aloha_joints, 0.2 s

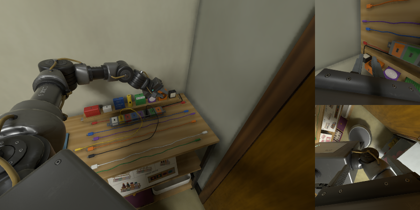R joints 24 145 48 129 -70 96 156, 136 -266 548, -12 8 -99, 18 -98 -10, 110. L joints 82 60 -95 90 -31 -4 -18, 675 380 132, 64 -35 -69, -45 56 -70, 25. Torso joints 706. Base. Head 34 42. Camera 119 47 629, 62 42 -67, 56 -83 0
[1.428, 1.047, -1.655, 1.570, -0.545, -0.063, -0.318, 0.23, 0.418, 2.539, 0.837, 2.251, -1.225, 1.678, 2.719, 1.00, 0.706, 0.000, 0.000, 0.000, 0.595, 0.733]

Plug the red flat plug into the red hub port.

[1.432, 0.993, -1.745, 1.521, -0.389, -0.077, -0.714, 0.23, 0.416, 2.536, 0.840, 2.252, -1.222, 1.678, 2.725, 1.00, 0.706, 0.000, 0.000, 0.000, 0.595, 0.733]
